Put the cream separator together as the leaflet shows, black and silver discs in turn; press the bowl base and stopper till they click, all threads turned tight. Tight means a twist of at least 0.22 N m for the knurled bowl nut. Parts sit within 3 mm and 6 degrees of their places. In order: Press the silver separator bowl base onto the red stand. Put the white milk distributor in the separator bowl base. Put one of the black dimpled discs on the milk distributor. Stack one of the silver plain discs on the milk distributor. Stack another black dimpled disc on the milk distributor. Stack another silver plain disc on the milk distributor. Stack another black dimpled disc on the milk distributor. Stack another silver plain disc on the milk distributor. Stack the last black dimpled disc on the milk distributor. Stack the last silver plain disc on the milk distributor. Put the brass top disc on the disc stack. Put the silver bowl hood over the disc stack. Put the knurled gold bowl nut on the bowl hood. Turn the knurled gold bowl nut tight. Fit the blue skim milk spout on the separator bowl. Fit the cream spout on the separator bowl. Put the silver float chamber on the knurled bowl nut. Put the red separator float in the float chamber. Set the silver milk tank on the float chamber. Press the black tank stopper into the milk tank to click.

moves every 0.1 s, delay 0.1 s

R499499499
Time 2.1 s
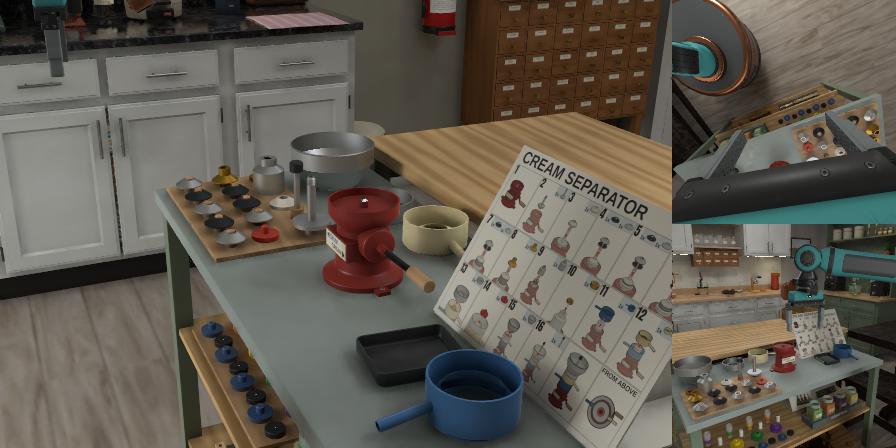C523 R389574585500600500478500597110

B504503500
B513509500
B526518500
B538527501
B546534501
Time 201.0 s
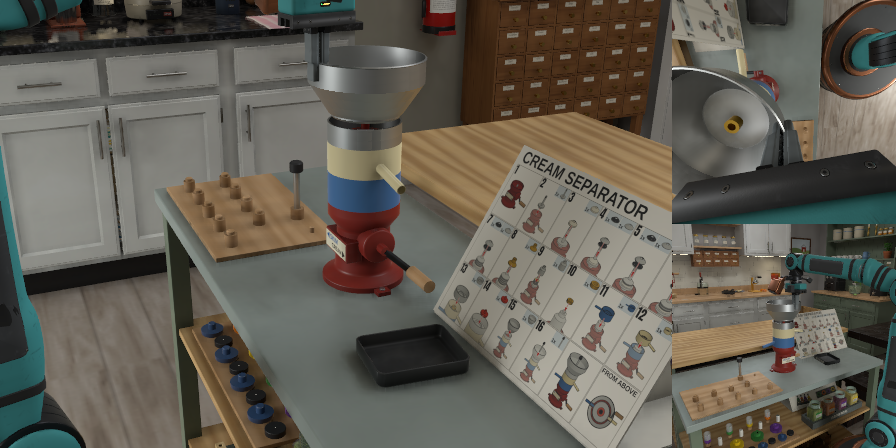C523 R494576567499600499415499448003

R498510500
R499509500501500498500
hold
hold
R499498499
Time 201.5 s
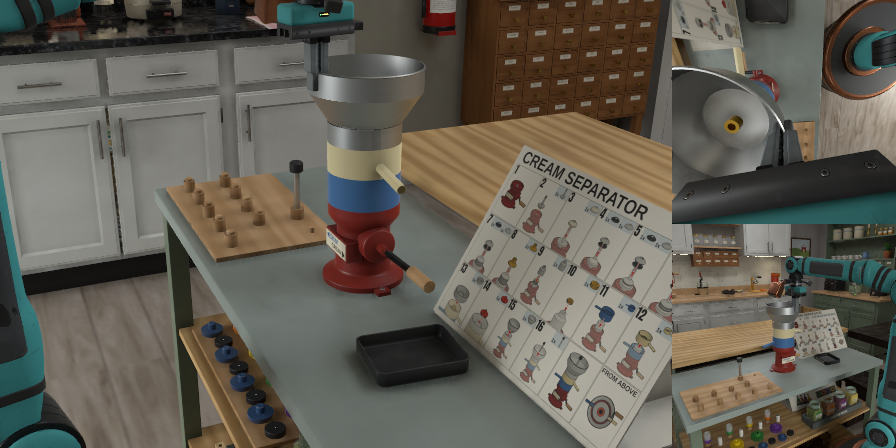C523 R493580568500600500415500448003

hold
hold
R499499499500500500517
hold
hold
hold
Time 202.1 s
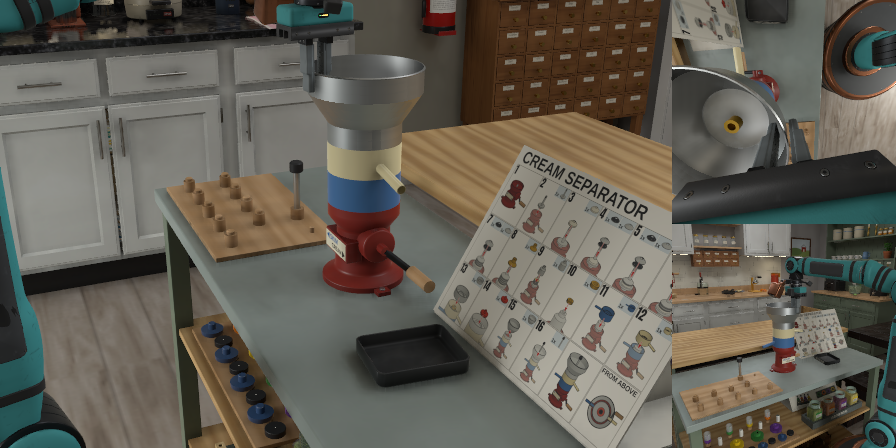C523 R493580568500600500415500448020

R499491500
R499477502
R497462510
R495452522
R493456537500500500528
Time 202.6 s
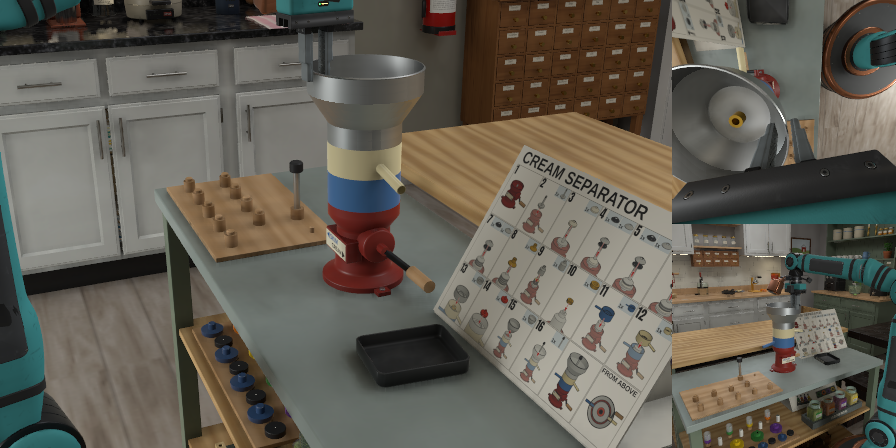C523 R493574568500600500415500448020

R492467551
R490483560
R489497565
R489510565
R489519563
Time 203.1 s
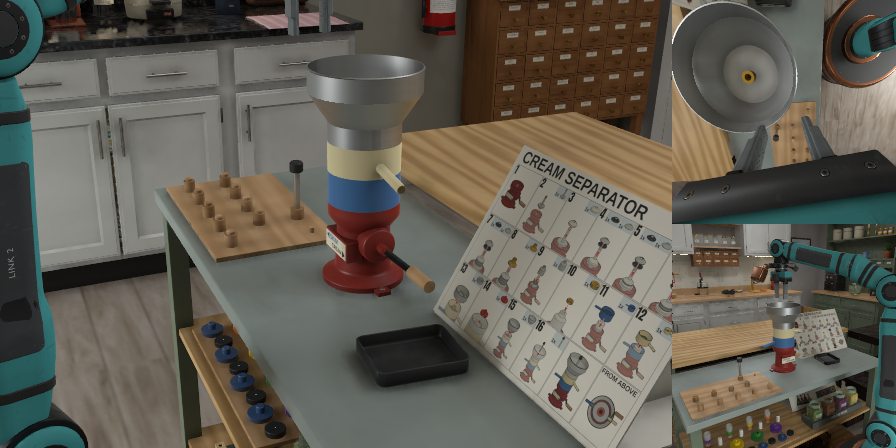C523 R490561590500600499415500448048

R489527560
R490533558
R490538554
R491543551
R492548546
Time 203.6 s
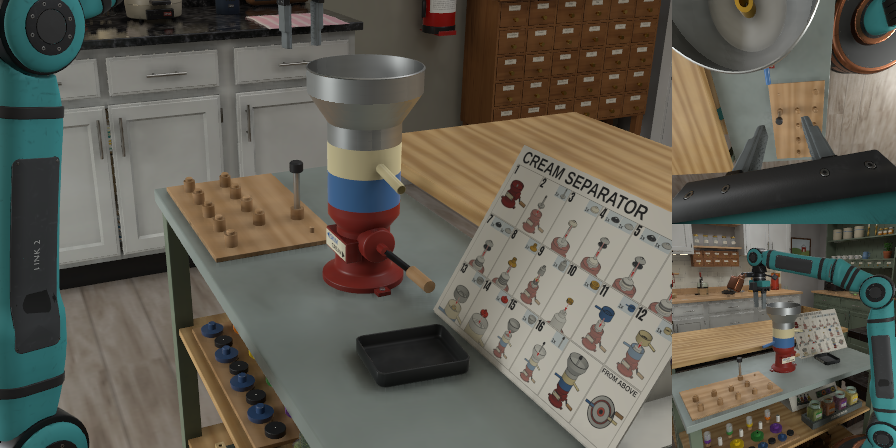C523 R486573616500600499415500448048

R492551542
R493555538
R493557533
R495560527
R495562522
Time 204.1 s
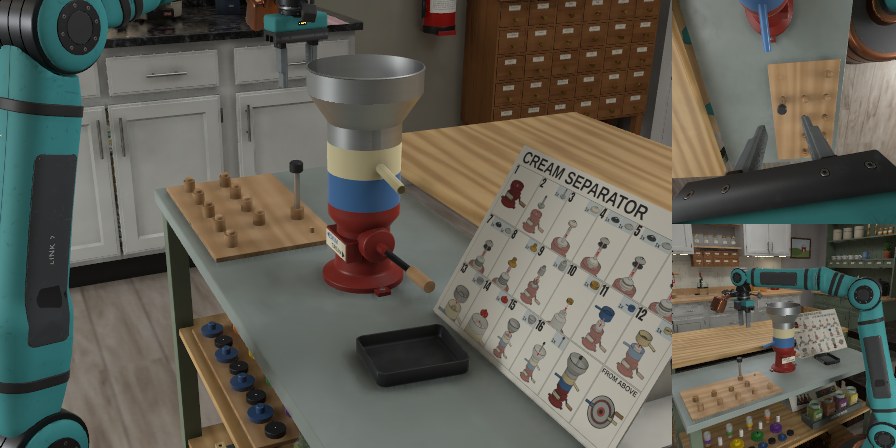C523 R484595635500600499414500448048

R497561515
R497557510
R498547505
R498534502
R499520500
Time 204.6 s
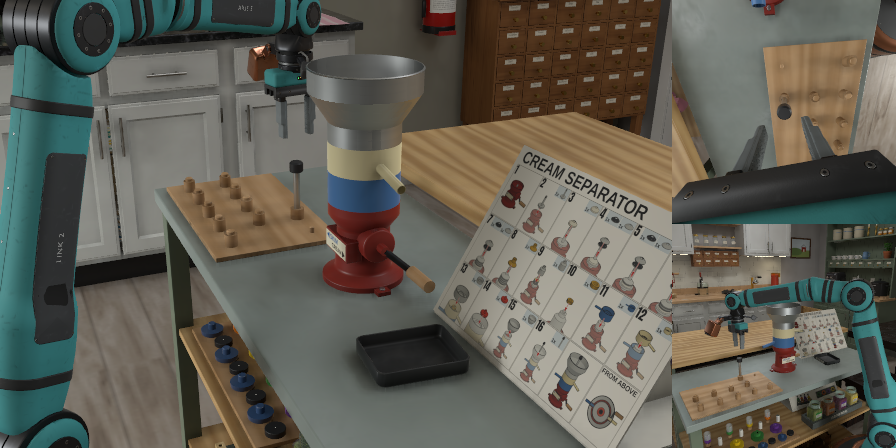C523 R482622642500600499415500448048

R499509499
hold
hold
hold
R500509499
R500520499
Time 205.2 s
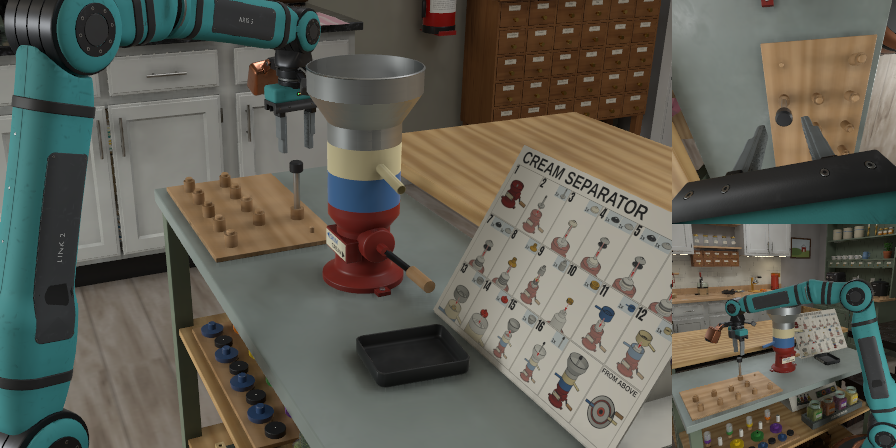C523 R482627642500600500415500448048

R499532499
R499535499
R499531499
R499523499
R499512499
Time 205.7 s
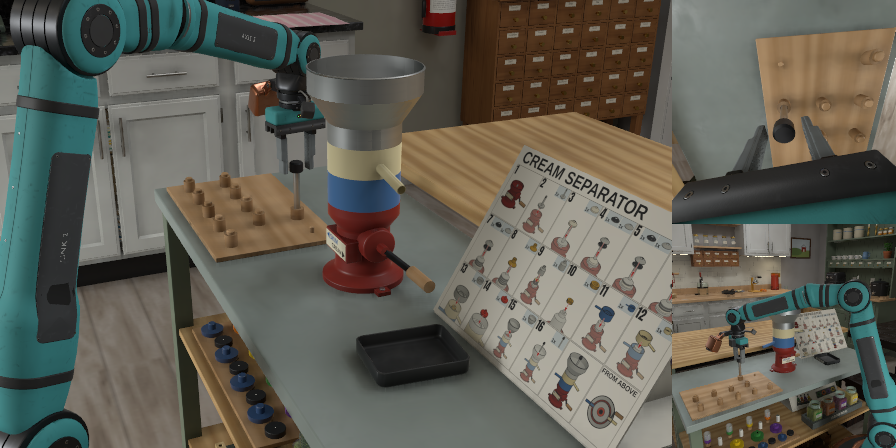C523 R482639642500600500415500448048

R499504499
hold
R500499499500500500460
R500498499500500500460
R500498499500500500460
R499498499
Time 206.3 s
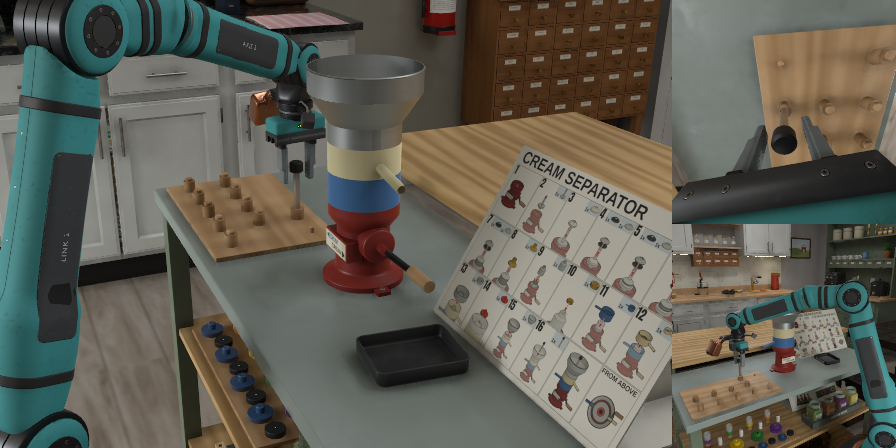C523 R482643642500600499415500448048

hold
hold
R499498499501500500463
hold
hold
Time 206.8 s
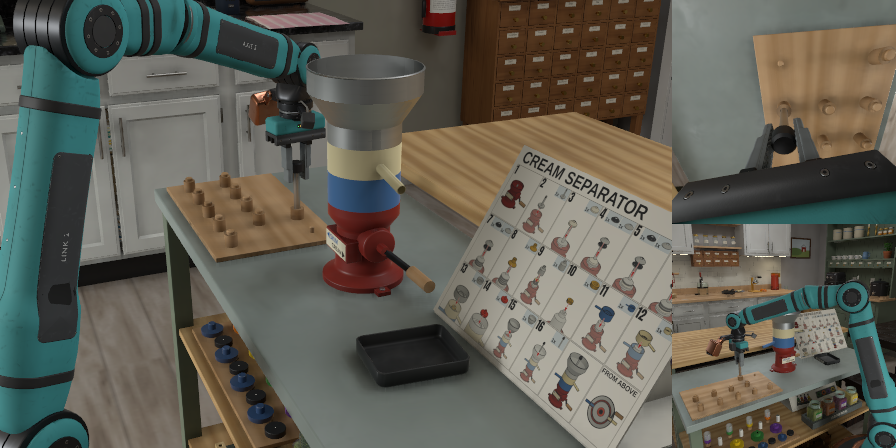C523 R482643642500600500415500448027

hold
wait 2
R500489499
R500478499
R500459499
R499446498
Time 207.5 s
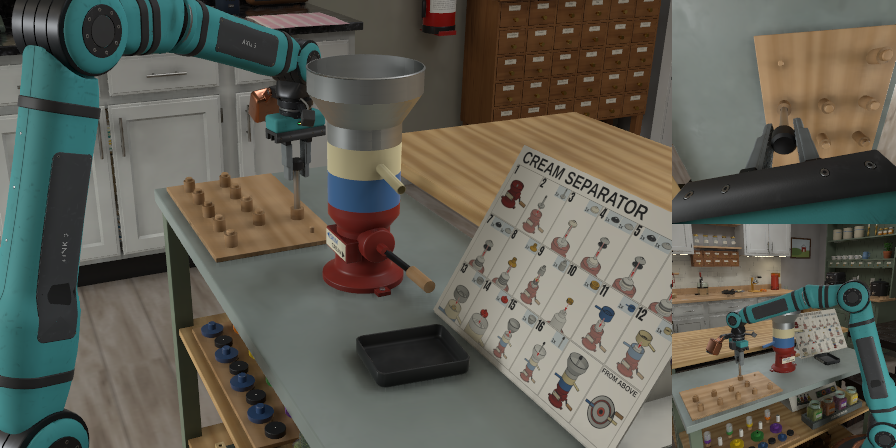C523 R482640642500600500415500448027

R500436497
R501434495
R503433493
R504434491
R505434488
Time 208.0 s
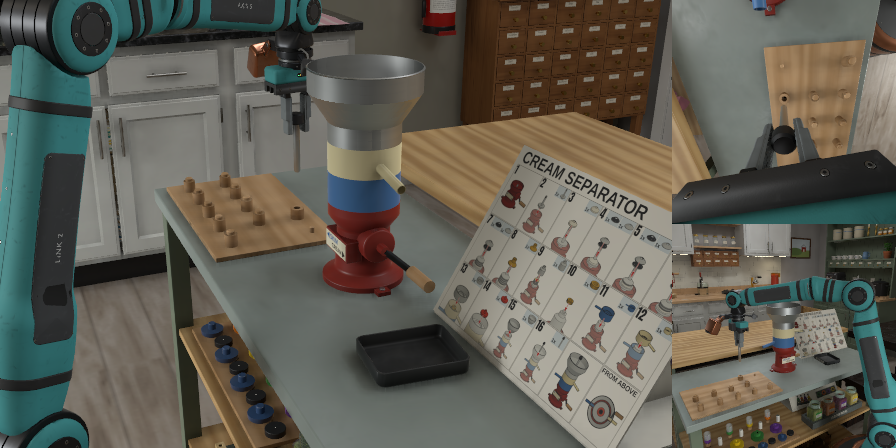C523 R483615641500600501415500448027

R506435485
R508436482
R509436479
R511438477
R512439474
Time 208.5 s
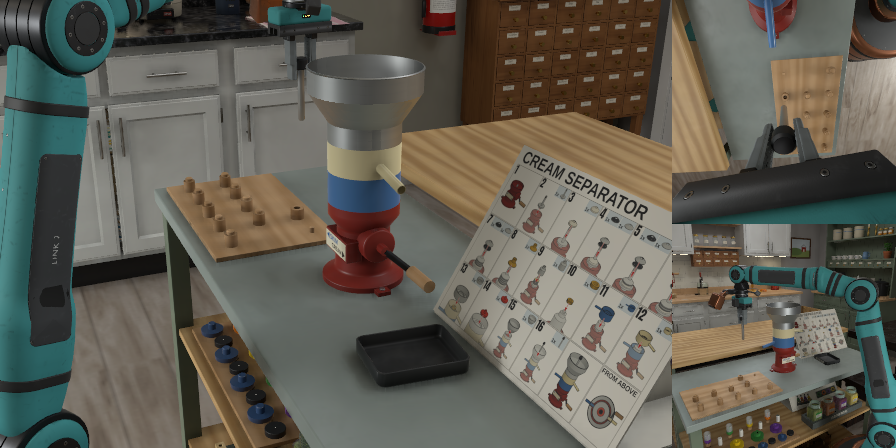C523 R486587635500600501415500448027

R514442470
R515444466
R517447463
R519450460
R521454456
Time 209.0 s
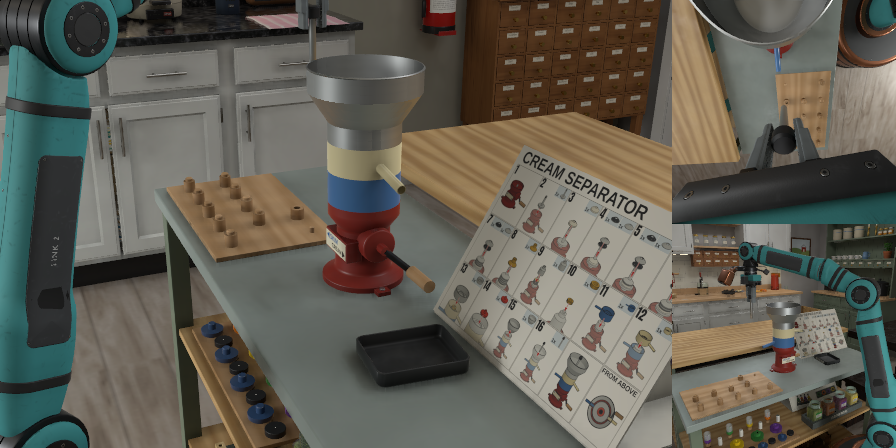C523 R492562622500600501415500448027

R522458452
R524465448
R526473445
R527486443
R528498443
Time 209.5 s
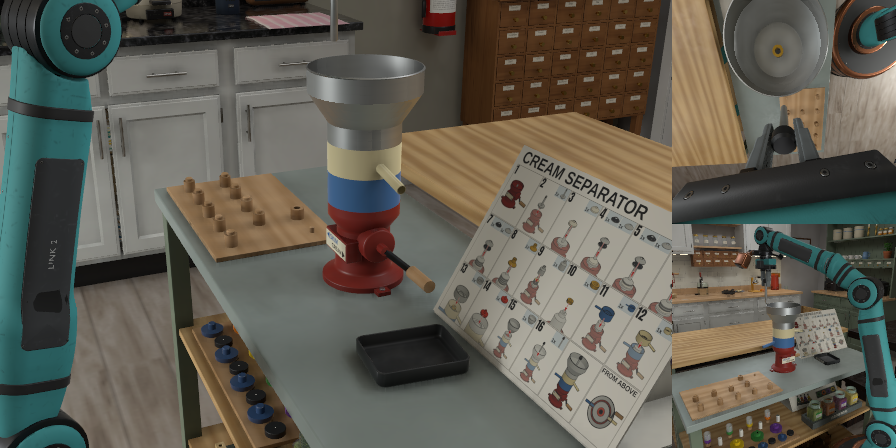C523 R502546602500600501415500448027

R525517448
R521533455
R514544469
R508547480
R504539491
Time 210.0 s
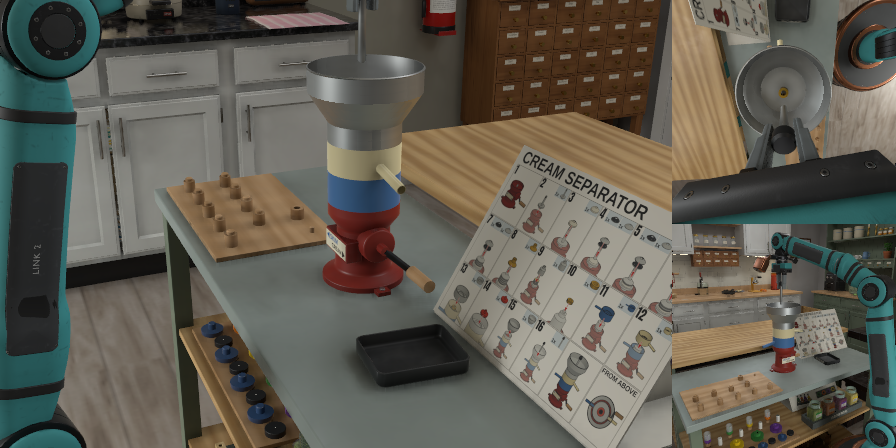C523 R512553581499600500415500448027

R501528496
R500514499
hold
R499500499500500500500
hold
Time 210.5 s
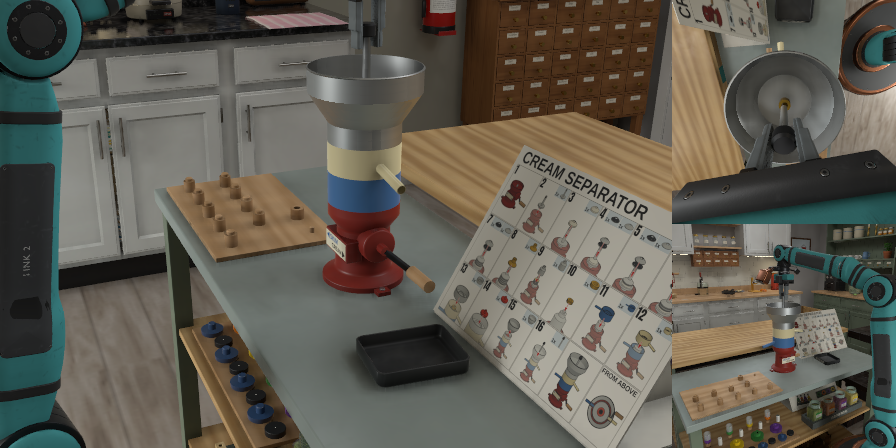C523 R513565579500600500415500448027

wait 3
R498505498
R498511498
R498515498
R499515499
R499515499
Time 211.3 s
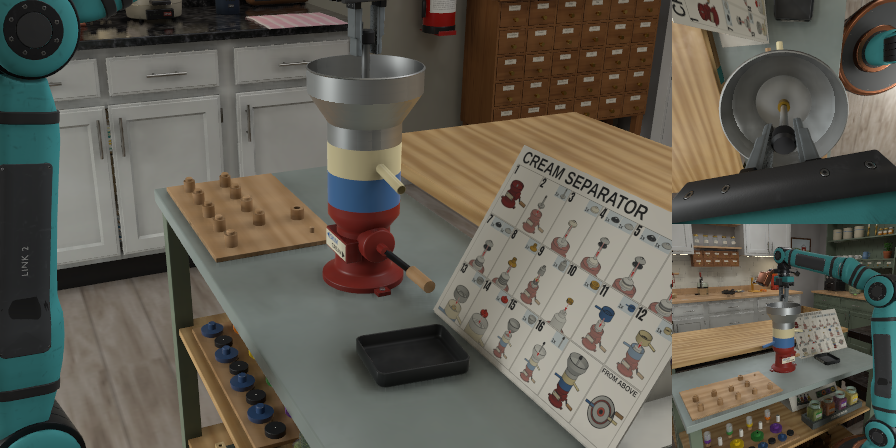C523 R513569579500600500415500448027

R499515499
R499514499
R499512499
R499511499
hold
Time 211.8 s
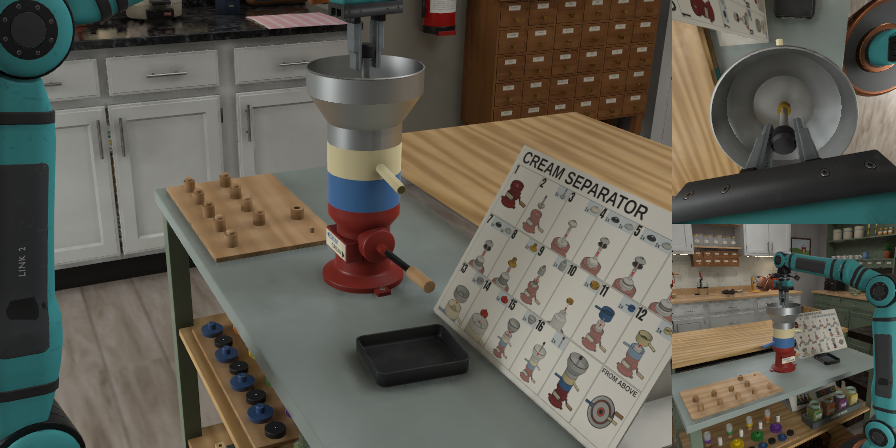C523 R513573579500600500415500448027

R499505499
R499500499
R499496498
R499493498
hold
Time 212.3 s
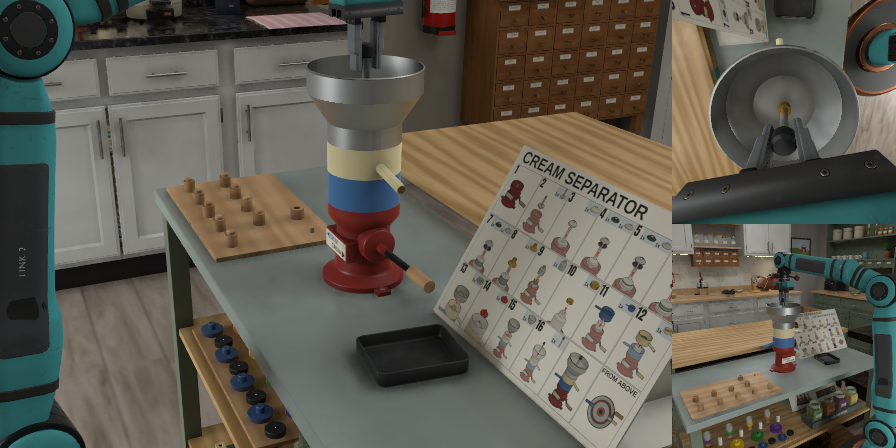C523 R513574579500600500415500448027

R499493499
hold
hold
hold
R499500499
R499501500
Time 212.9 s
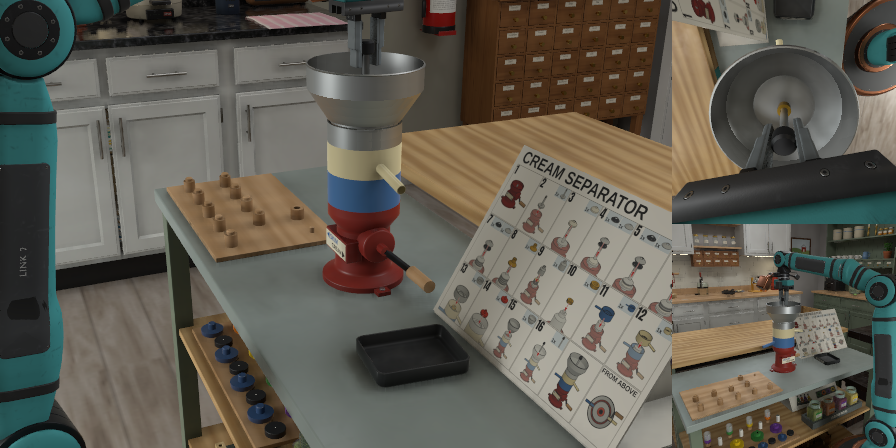C523 R513573579500600500415500448027

R499501500
R499499500500500500533
hold
hold
hold
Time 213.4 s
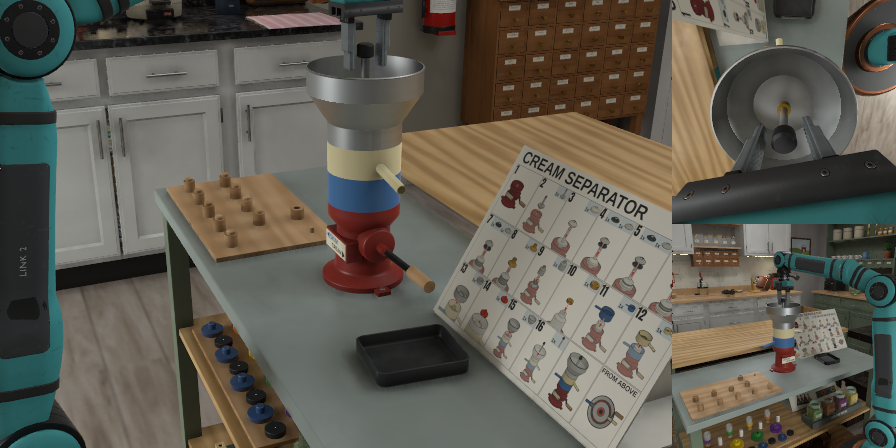C523 R513573579500600500415500448060

R500498499
R500488498
R499476498
R495462496
R488456492
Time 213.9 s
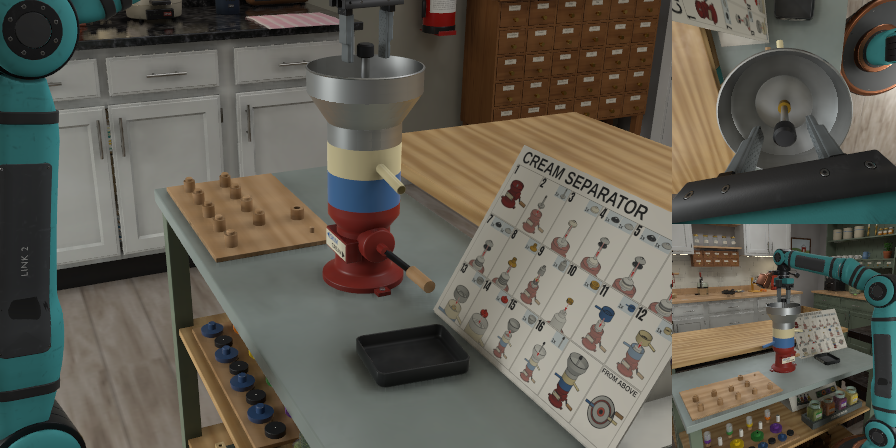C523 R513569579500600500415500448060

R474461481
R460470471
R450482463
R448489462
R455495467
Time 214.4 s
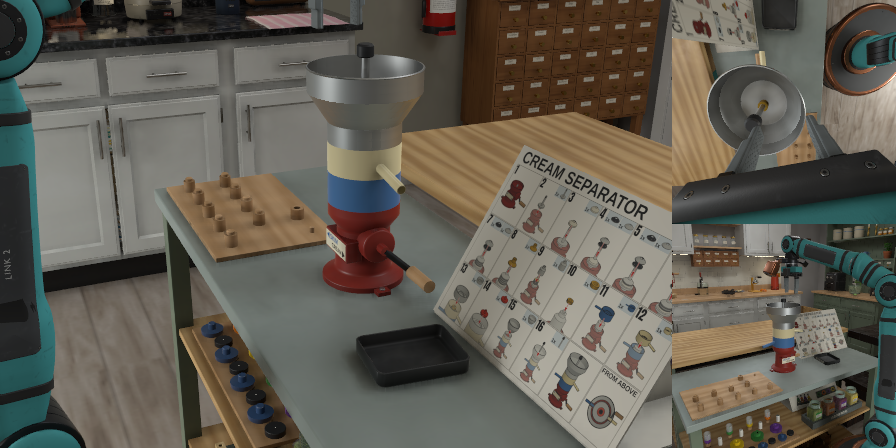C523 R499555570500600500415500448060

R464497473
R477498482
R486499489
hold
hold
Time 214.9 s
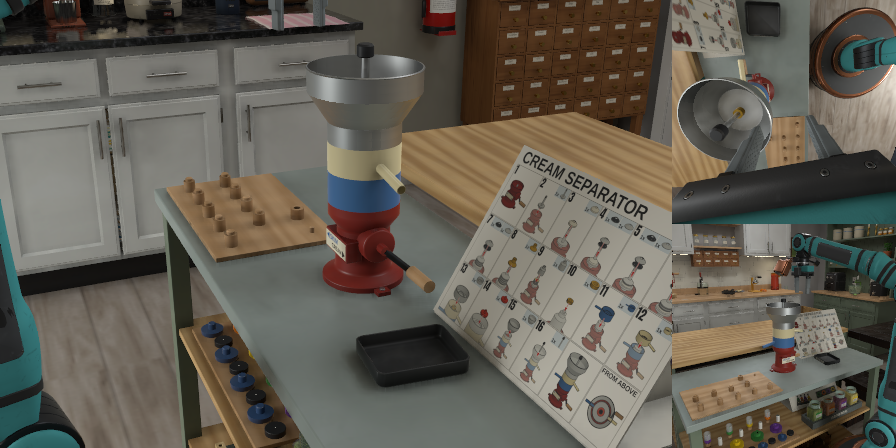C523 R487555561500600500415500448060

hold
hold
hold
hold
R498499500
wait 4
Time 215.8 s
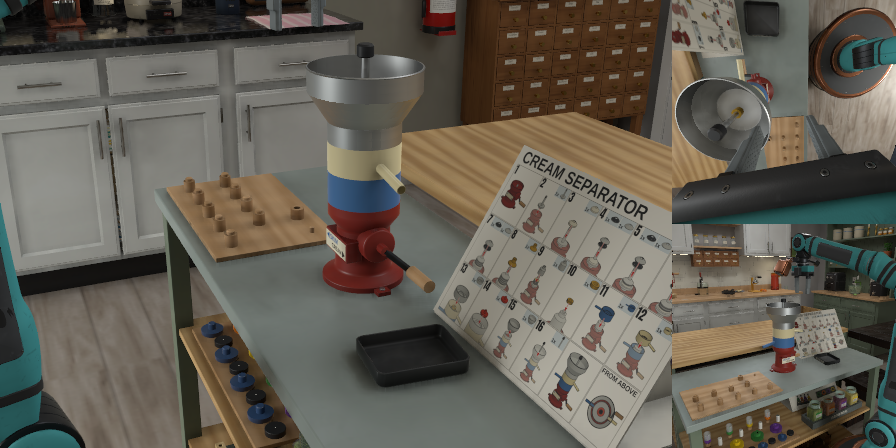C523 R486555561500600500415500448060

hold
hold
hold
hold
hold
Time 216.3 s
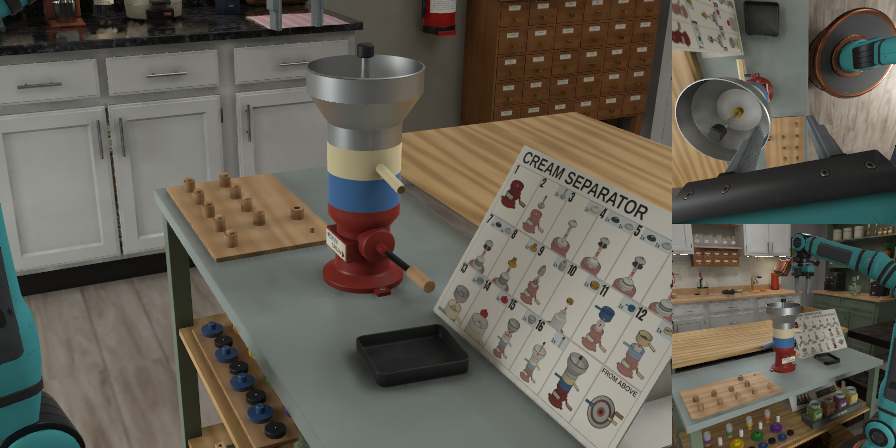C523 R486555561500600500415500448060

done
